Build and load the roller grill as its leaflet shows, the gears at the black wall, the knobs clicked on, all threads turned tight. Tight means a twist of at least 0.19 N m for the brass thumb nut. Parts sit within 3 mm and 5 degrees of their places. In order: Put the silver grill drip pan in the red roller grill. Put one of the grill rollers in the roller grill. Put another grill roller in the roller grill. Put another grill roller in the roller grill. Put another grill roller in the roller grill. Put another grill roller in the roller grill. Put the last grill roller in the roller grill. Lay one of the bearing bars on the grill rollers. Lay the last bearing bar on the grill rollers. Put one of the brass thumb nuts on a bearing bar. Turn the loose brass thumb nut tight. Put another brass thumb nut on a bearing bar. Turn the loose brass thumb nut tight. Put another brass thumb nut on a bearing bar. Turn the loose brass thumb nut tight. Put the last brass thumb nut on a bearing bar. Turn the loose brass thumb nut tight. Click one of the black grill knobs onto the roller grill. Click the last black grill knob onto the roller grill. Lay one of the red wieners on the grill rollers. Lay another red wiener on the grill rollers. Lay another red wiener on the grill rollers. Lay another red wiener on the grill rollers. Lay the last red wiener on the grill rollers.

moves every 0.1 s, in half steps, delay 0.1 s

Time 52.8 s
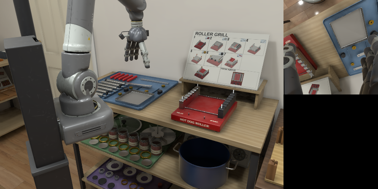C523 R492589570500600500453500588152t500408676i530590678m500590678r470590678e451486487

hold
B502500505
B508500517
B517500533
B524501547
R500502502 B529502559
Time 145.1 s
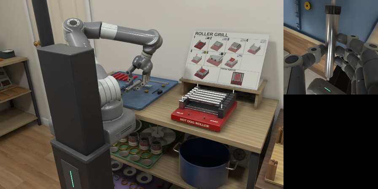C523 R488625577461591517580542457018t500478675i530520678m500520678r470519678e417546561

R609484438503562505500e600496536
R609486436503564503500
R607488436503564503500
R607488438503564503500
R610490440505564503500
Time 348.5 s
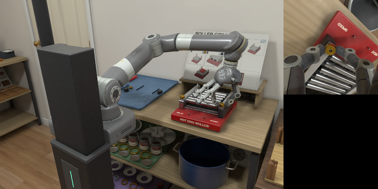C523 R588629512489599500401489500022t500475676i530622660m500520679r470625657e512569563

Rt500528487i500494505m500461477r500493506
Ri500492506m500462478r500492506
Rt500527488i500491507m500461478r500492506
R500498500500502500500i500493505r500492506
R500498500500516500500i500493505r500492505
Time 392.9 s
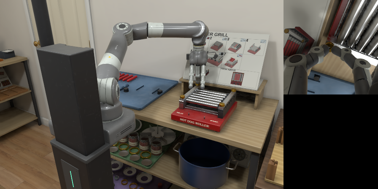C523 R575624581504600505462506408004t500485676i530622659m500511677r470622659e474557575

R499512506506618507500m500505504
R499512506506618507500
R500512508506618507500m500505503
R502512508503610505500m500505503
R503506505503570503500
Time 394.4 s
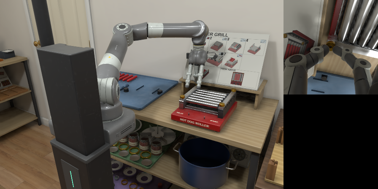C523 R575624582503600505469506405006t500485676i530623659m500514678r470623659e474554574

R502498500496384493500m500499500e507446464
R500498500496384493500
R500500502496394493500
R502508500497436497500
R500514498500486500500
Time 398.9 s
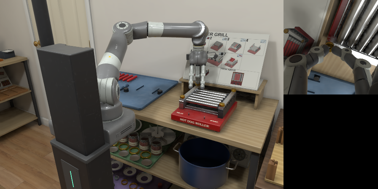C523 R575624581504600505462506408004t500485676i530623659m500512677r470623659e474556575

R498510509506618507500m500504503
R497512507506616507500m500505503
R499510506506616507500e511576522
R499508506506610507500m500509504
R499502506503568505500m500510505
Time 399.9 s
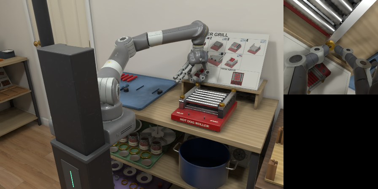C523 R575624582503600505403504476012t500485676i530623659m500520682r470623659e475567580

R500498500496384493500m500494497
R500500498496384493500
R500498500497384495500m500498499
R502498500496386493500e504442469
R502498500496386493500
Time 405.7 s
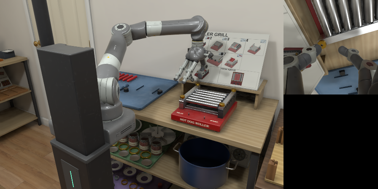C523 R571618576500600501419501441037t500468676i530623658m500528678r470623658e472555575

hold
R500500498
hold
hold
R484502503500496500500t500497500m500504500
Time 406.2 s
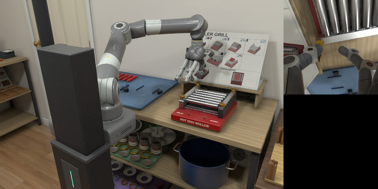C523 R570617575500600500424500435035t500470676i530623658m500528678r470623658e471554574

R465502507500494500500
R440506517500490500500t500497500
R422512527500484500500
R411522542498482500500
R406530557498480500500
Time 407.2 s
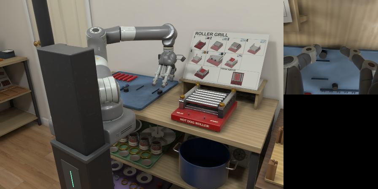C523 R533630600500600500446500416042t500466676i530623658m500532678r470623658e438559577

R452540563500486502500
R467528546502490502500
R478518529502492500500
R489510515
hold
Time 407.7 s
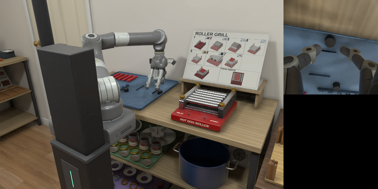C523 R523639614500600499455500411042t500466676i530623658m500532678r470623658e431567578

hold
hold
hold
hold
R500512500
R500526498
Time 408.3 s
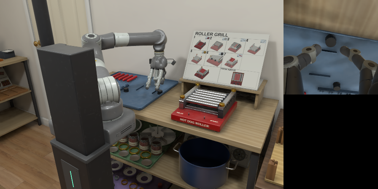C523 R523639614500600500455500411042t500466676i530623658m500532678r470623658e431567578

R500538498
R500542498
R500538500
R500528500
R500514500
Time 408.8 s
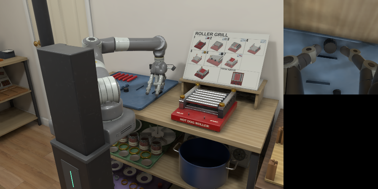C523 R523649614500600500455500411042t500466676i530623658m500532678r470623658e430573580

hold
hold
Rt500505500i500501498m500496500r500502498
R500500500500500502500m500495500
Rt500505500m500495500
Rt500505500m500495500r500502498
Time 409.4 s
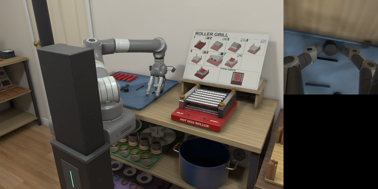C523 R523650614500600500455500411037t500469676i530621660m500529678r470623659e430573580

Rt500505500m500495500
Rt500505500m500495500
Rt500504499m500494498
Rt500513495i500502498m500480492r500499500
Rt500521491i500498501m500468485r500496503
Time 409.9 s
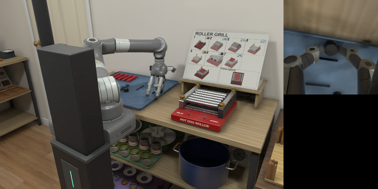C523 R523650614499600500455500411028t500474676i530619662m500524678r470622660e430573580

Rt500524490i500495504m500464483r500493506
Rt500524490i500495504m500464483r500494505
Ri500496503r500495503
Ri500497502r500496503
Rr500497502
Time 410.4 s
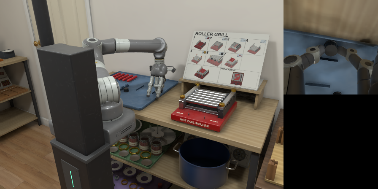C523 R523650614499600500455500411025t500475675i530611668m500523677r470609669e430573580

hold
R502496498i500498501
R502480498
R505462493500498500500i500497502r500499501
R514446468500494500500i500496502
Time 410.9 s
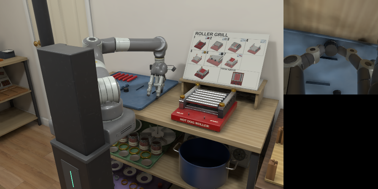C523 R523647613499600500455500410025t500475675i530607671m500523677r470608670e431572580

R526436441500490500500e510446481
R538432418500486500500i500498501r500500499e518436478
R544434407500484500500i500497502e525428472
R546440400498482500500e533428471
R547450396498482500500
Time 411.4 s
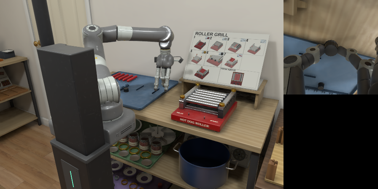C523 R531630594500600501467501406025t500476675i530603673m500523677r470603673e434556574

R550460391498480500500i500500499
R550468389498480500500
R552476389498480500500i500500499
R552482387498480500500i500496502
R552488387498480500500i500494503r500506496
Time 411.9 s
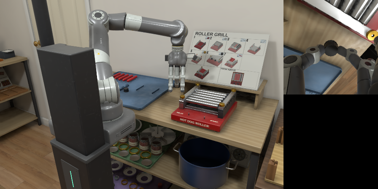C523 R546620560499600500487500401025t500476675i530600674m500523677r470602674e449535562

R552492387500480500500
R552498387500480498500
R553502386498480498500
R552504389498480498500
R550508391498482498500
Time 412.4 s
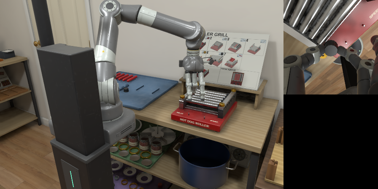C523 R558620532499600500505500400025t500476675i530595676m500523677r470603674e463526553

R544516401500484500500
R539522416500486500500e562498475
R527526443498490498500e543506491
R513528473498494498500e525508501
R504518491
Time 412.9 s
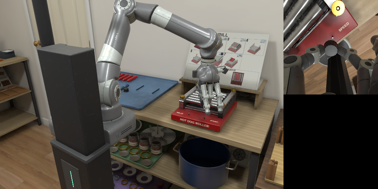C523 R567625509498600500519501402025t500476675i530595676m500523677r470603673e481523544

hold
hold
hold
R502516500
R502532500
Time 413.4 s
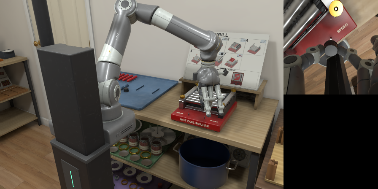C523 R568627509499600500519500402025t500476675i530595676m500523677r470603673e482524544

R502540502
R500538502500500498500
R500530500
R500520500
R500516500
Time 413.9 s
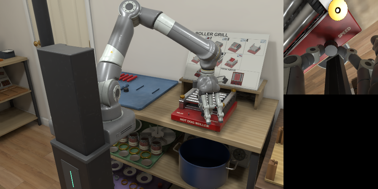C523 R568637509499600499519500402025t500476675i530595676m500523677r470603673e486527547

R500514500
hold
R500502500
hold
hold
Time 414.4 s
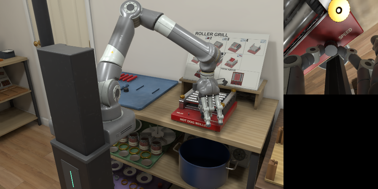C523 R568639509500600499519500402025t500476675i530595676m500523677r470603673e487528547

R500504500
R500510500
R500514500
R500516500
R500516500
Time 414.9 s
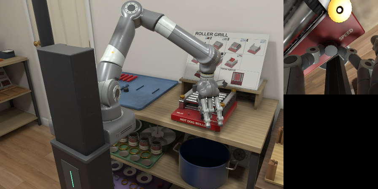C523 R568641509500600499519499402024t500476675i530595676m500523677r470603673e488529548

R502520500
R502520500
hold
R502510502
R502500502
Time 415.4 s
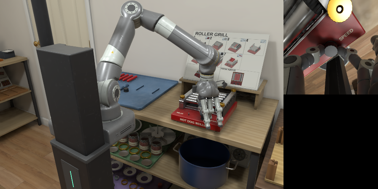C523 R568642509500600500519500402024t500476675i530595676m500523677r470603673e489529548

R502496502
R502492500
R502492500
R502492502
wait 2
R502492500502500500500t500512496m500481493r500503498
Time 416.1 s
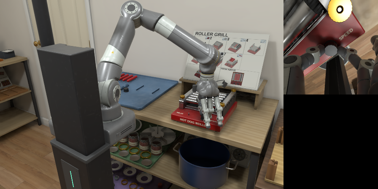C523 R568641509499600499519499402025t500475675i530595676m500523677r470603673e488529548

Rt500499500m500499500r500501500
Rt500499500m500501500
Rt500498500m500503500
Rt500497499m500503499
Rt500494500i500508496m500505500r500506496
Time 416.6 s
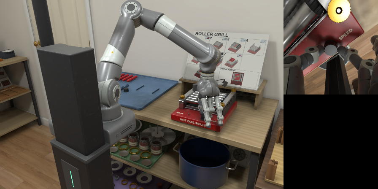C523 R568640509500600500519500402031t500472676i530595676m500527678r470603673e488528547

Rt500494500i500517491r500513491
Ri500517490r500516488
Ri500516489m500502500r500514489
Ri500512491r500510492
R500490500i500511491m500501500r500506495
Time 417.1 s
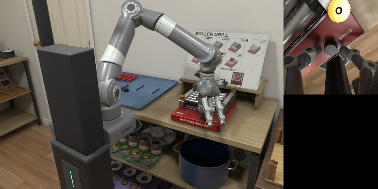C523 R568640509500600500519500402041t500467676i530615665m500531678r470619661e488528547

R500474500i500508494
R493454504r500501499
R484436512r500502498
R481436514r500503497
R482452512e466486495
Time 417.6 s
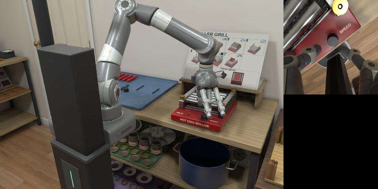C523 R566629510500600500519500402041t500467676i530625657m500531678r470622659e482524545

R489472506r500504497
R497488503
R500498500r500502498
hold
hold
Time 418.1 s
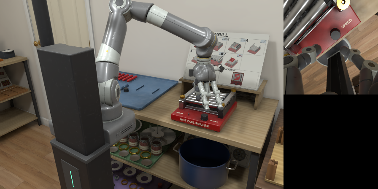C523 R564623512500600500519500402041t500467676i530625657m500531678r470625657e476522544

R483498508500502500500
R463500516500506500500
R437500530500510500500
R419502540500512500500e415512532
R410504550500512500500e402524541
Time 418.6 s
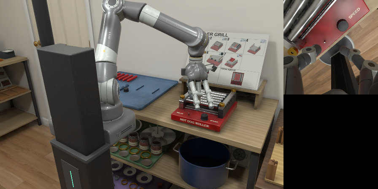C523 R554623517500600500514500401041t500467676i530625657m500531678r470624657e468521545

R408504558498512502500
R407506565498514502500
R405508573500516502500
R405508582500516502500
R408510587500516502500
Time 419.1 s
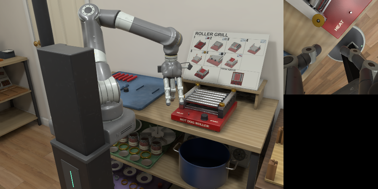C523 R529625535501600500500500400041t500467676i530624657m500531678r470624657e438530556

R413512590500516502500
R416514594501514504500
R420514597501514504500
R425514600502516502500
R426516604502514502500
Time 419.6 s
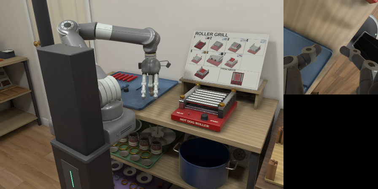C523 R506628561501600499485499401041t500467676i530624657m500531678r470624657e410548558

R429516607501514504500
R435516608501514504500
R437518607502514502500
R437520609502514502500
R440518611502514502500
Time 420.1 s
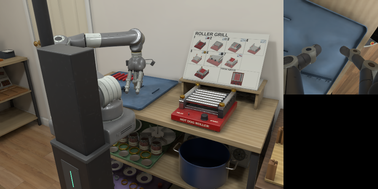C523 R488632590501600499471499404041t500467676i530624657m500531678r470624657e395565558

R442520613502514502500
R442520613502514502500
R445518608502512502500
R451518596502512502500
R461514576502510502500
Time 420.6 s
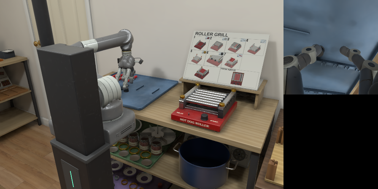C523 R473637620501600499459499409041t500467676i530624657m500531678r470624657e393579562

R474510552502506502500
R488506529
R497504513
hold
R500500500
